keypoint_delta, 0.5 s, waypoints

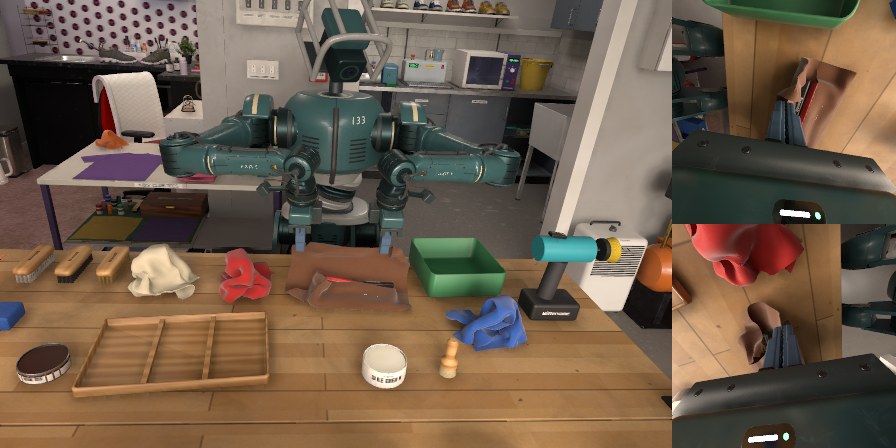R -54 495 933, -1 98 17, -2 -17 98, 2. L 139 496 941, -1 98 18, 2 18 -98, 2. Base. Camera 604, 2 43 90, 100 -6 0

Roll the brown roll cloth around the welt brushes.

R500500500500500505500501496 L500500500500499504501501496 B500500500
